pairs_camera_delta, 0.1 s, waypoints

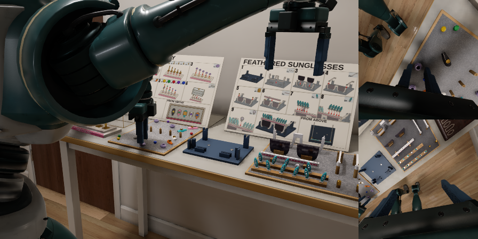R 247 -115 675, -1 96 28, 61 23 -76, 110. L -119 58 998, -1 96 28, 22 -27 94, 30. Base. Camera 376, 1 -96 -28

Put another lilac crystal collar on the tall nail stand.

R: position x=+0 y=+0 z=+0 | L: position x=+0 y=+13 z=+4 | base forward=+0 left=-1 turn_left=+0.0
